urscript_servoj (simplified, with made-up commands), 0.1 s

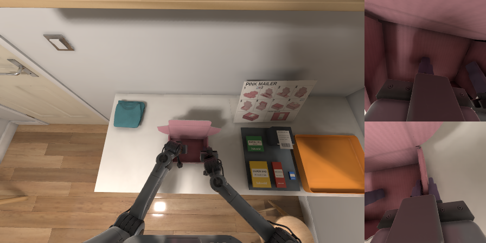R joints -12 19 -41 94 27 -45 22, 380 -152 39, 56 -3 -83, -3 -100 1, 19. L joints -6 -8 -21 78 -5 -62 22, 381 -7 17, 15 -26 -95, -5 -96 26, 0. Torso joints 665. Base. Head 0 69. Camera 217 0 933, 36 0 -93, 0 -100 0
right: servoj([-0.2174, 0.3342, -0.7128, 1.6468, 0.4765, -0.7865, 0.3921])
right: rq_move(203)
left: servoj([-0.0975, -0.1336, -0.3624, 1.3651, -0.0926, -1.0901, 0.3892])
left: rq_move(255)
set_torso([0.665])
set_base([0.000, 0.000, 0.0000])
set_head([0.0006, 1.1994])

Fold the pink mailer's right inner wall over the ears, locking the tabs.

right: servoj([-0.2320, 0.3340, -0.6758, 1.6432, 0.4196, -0.7829, 0.4262])
right: rq_move(227)
left: servoj([-0.0967, -0.1248, -0.3721, 1.3331, -0.0788, -1.0628, 0.3887])
left: rq_move(254)
set_torso([0.664])
set_base([0.000, 0.000, -0.0001])
